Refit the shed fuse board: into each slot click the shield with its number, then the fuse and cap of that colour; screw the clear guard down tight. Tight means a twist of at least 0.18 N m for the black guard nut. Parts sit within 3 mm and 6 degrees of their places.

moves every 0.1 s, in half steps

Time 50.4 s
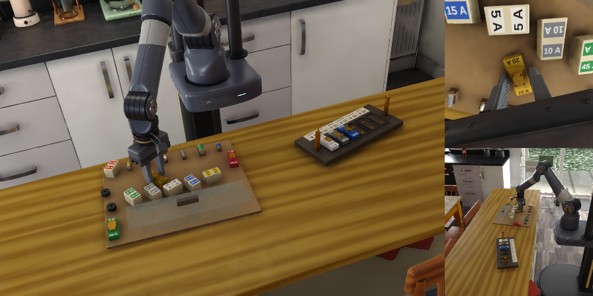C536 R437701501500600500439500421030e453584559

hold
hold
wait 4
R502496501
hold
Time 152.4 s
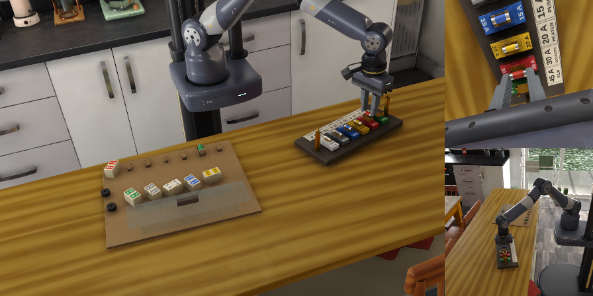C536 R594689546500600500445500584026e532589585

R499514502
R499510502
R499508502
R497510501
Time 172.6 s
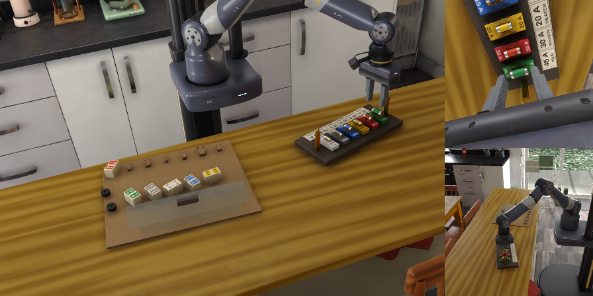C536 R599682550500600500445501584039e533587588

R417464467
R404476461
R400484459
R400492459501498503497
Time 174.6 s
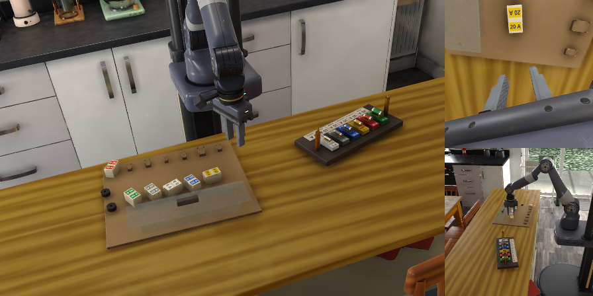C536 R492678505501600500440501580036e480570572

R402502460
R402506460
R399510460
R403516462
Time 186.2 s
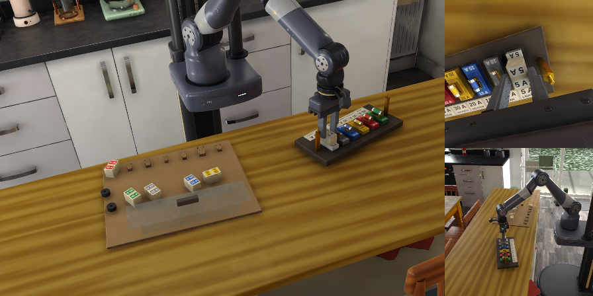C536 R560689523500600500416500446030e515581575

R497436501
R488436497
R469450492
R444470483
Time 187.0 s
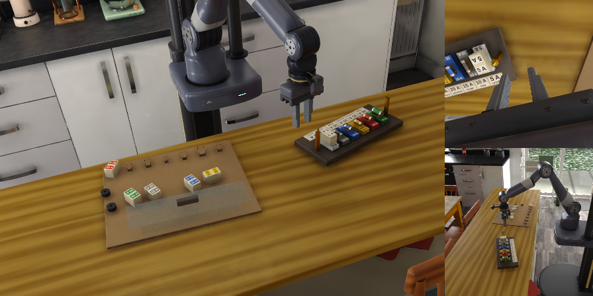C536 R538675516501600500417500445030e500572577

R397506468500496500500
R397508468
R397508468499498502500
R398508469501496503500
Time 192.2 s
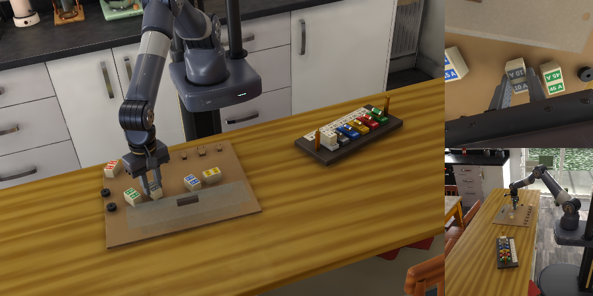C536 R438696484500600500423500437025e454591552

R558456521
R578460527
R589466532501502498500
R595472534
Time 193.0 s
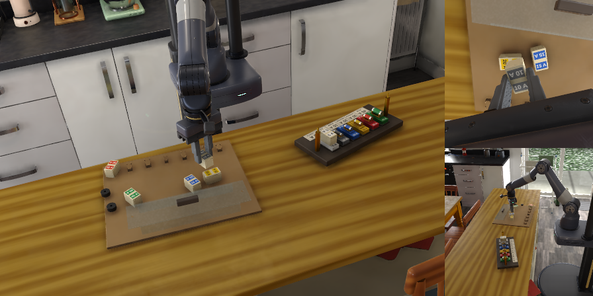C536 R476683497499600500421499438025e473575565

R597478535501504498500
R598480536
R597480535501504498500
R597480535
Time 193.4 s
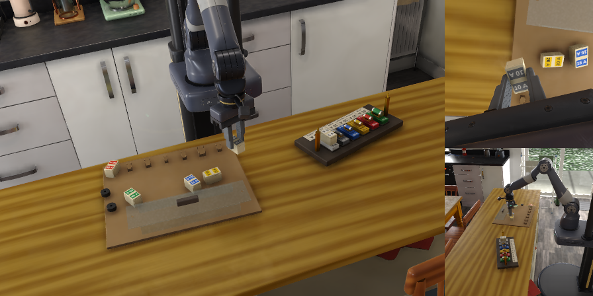C536 R497679504500600500419500441025e483571571

R597478535500504500500
R598480536
R598480536499502497500
R597478535499504497500
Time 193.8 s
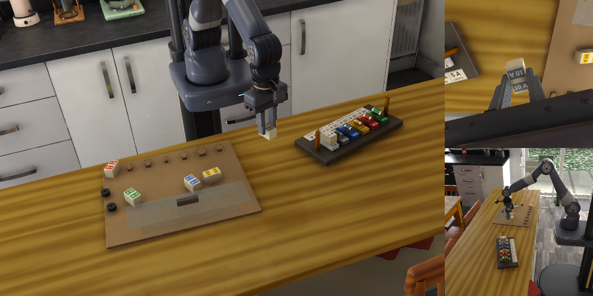C536 R519674512500600500418500443025e492569576

R595478534
R597482535500502500500
R597484535
R597488535501502498500
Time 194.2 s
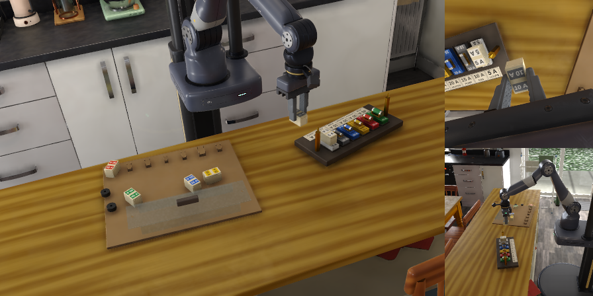C536 R541670519499600500417499444025e501570580

R597494535
R595508534
R589522532
R569540526
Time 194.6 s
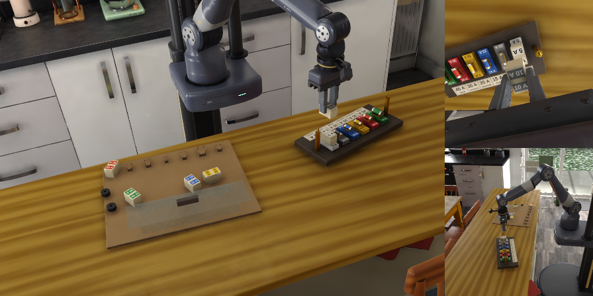C536 R562672527500600500417500445025e511575581

R547550519
R522548510
R507536504
R499520502
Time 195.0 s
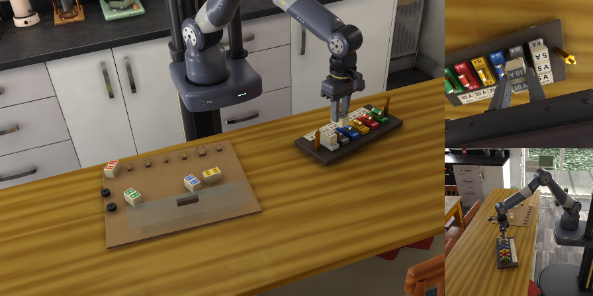C536 R569682529500600500417500445025e517580579

R497510501
hold
hold
hold
hold
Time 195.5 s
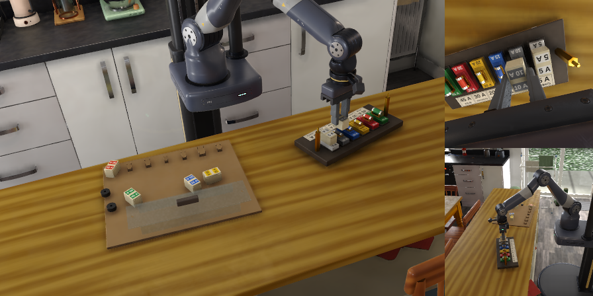C536 R569684529500600500417500445025e518580579

hold
R494498501
hold
hold
hold
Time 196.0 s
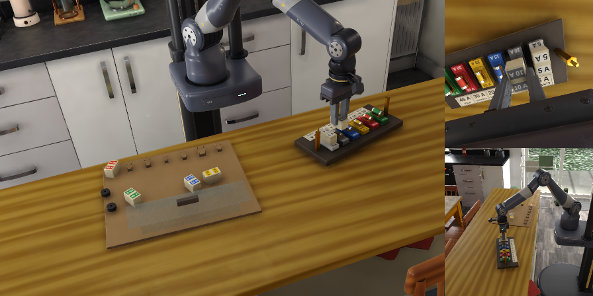C536 R569684529500600500417500445025e518580579

R497508501
R497520501
R496526502
R497524501
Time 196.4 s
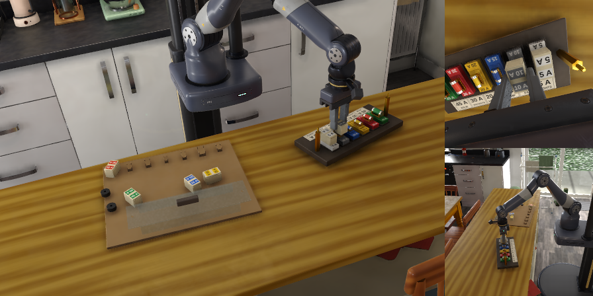C536 R569689529500600500417500445025e519582578

R497520501
R497516501
R497512501
R497508501
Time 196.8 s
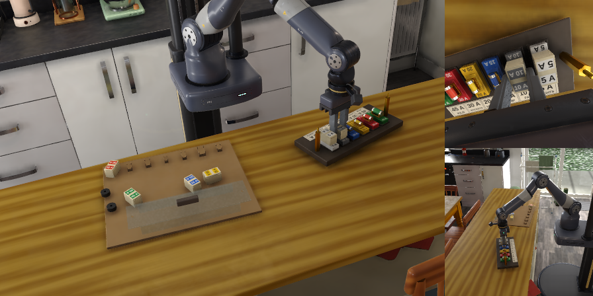C536 R568692529500600500417500445025e520584576

hold
R497502501
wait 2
R497514501
R499524502
R499530502
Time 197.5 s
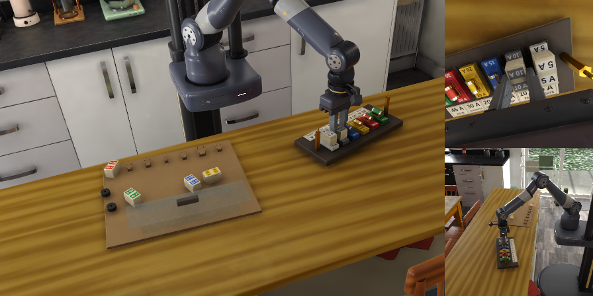C536 R568692529500600500417500445025e520584576

R499532502
R497534501
R497532501
R497522501500502500500
R499510502
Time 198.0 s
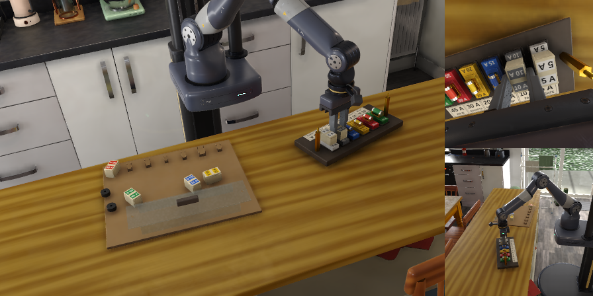C536 R568692529500600500416500445025e520584576

R499502502
R499496502
R499494502
hold
hold
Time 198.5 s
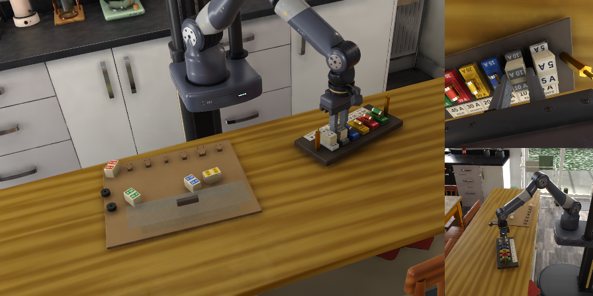C536 R568692529500600500416500445025e520584576

R497494501500500500510
R497494501500500500505
hold
hold
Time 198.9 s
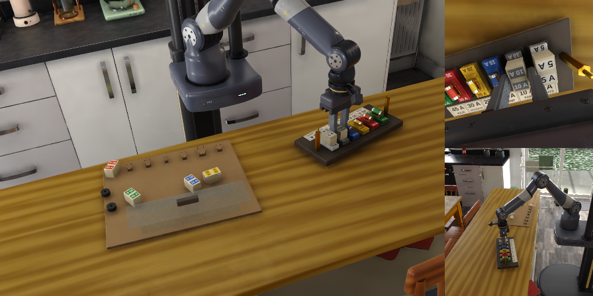C536 R569692529500600500417500445030e520584576

R497490501
R499472502
R494452501
R488436500
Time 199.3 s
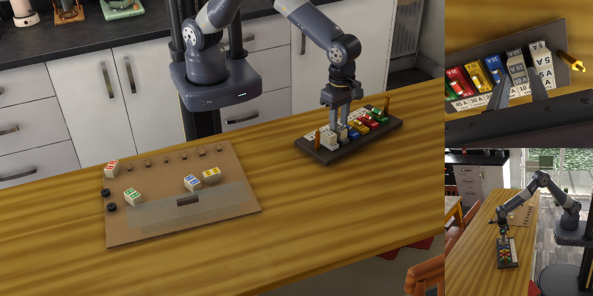C536 R568686529500600500416500445030e518581578

R469438489
R442448479
R418466472
R405482466
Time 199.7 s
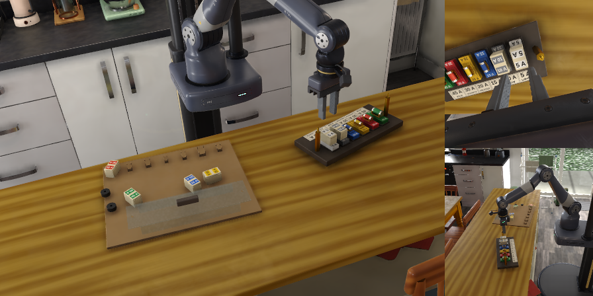C536 R557675525500600500416500445030e509574580

R402494464500500500506
R397500464500498500500
R397504464
R399510465
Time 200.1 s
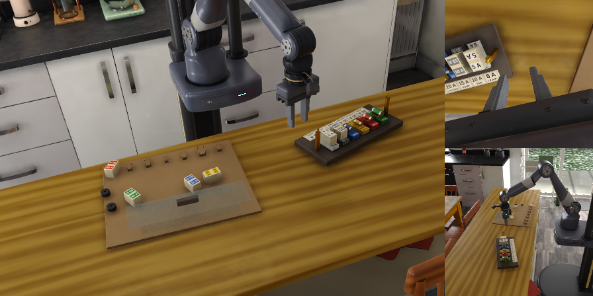C536 R535675517500600500417500444036e499571577

R399512465499498502500
R400510463
R399510465500498500500
R399512465500498500500
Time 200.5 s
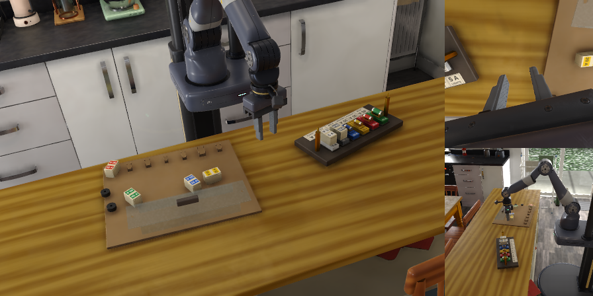C536 R513678508500600500418500443036e490571573

R399512465
R400512463499498502500
R402512464
R400516466
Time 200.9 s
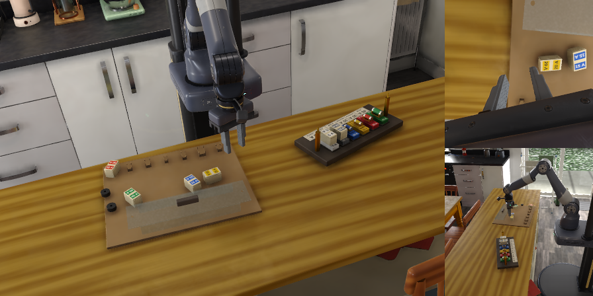C536 R491681500500600500418500442036e480573568

R400518466
R405522466
R414524470
R430526476
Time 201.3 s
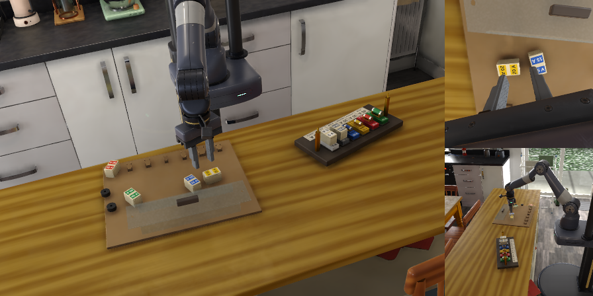C536 R471686492500600500418500442036e471579561

R451528484
R474526492500498500500
R491518499
R497508501
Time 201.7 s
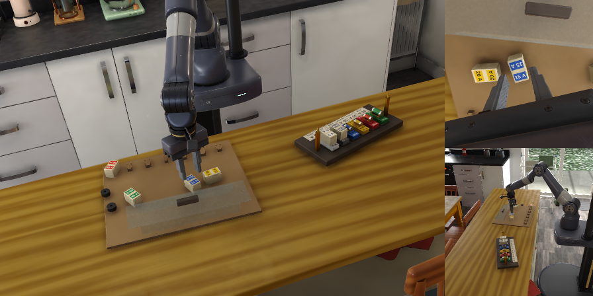C536 R464691490500600500419501441036e467583557

hold
hold
R501498503
R501506503
R501518503
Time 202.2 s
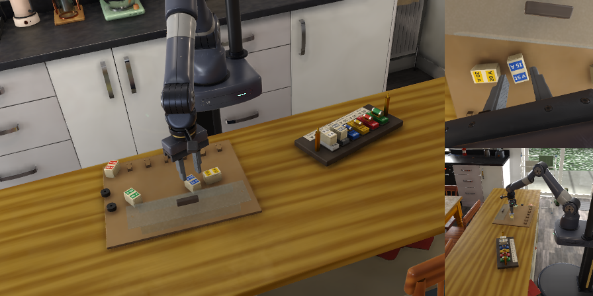C536 R464692490500600500419500441036e467583557

R501526503
R501528503
R501524503
R499516502
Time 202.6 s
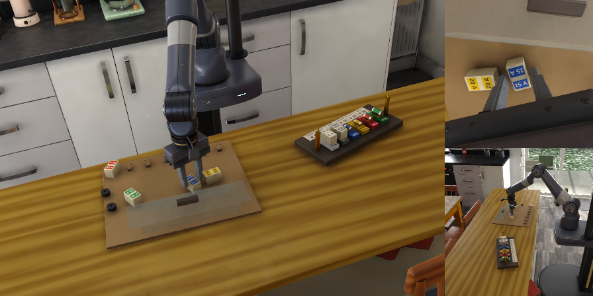C536 R464698490500600500419500441036e467586554

R499510502
hold
R499500502
R499500502499500502463
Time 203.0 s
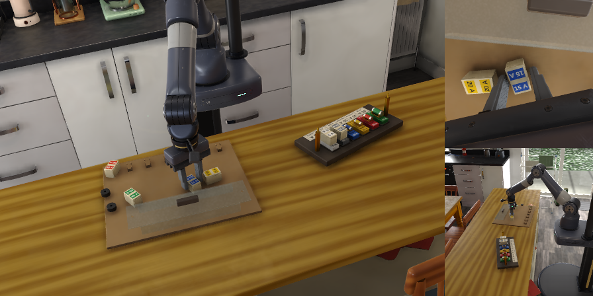C536 R464700490500600500419500441036e467587554

hold
hold
hold
hold
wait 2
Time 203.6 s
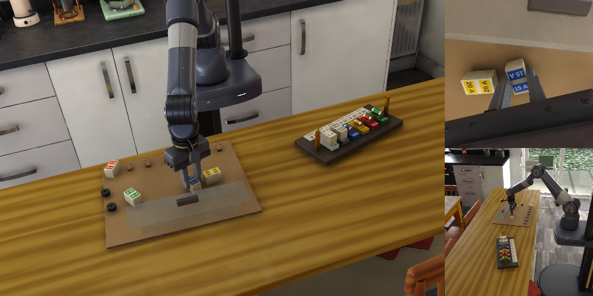C536 R464700490499600500419500441025e467586554

hold
R501498503
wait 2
R502500501
hold
R501496503
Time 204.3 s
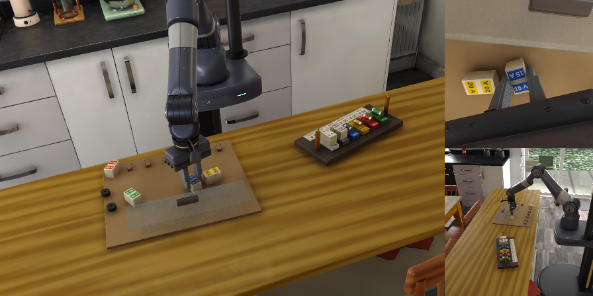C536 R464700490499600500419499441025e468586554

R499480502
R501458503
R512440508
R527430513
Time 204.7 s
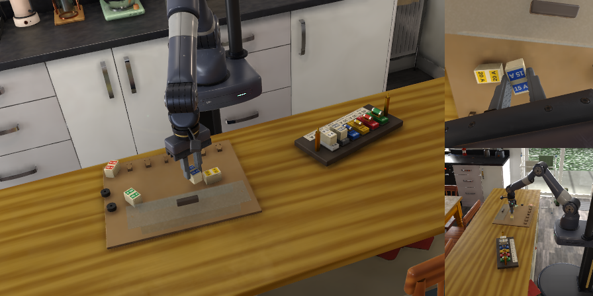C536 R466690491500600500419499441025e468582558

R557436523
R582448532
R596462539500502500500
R600472541
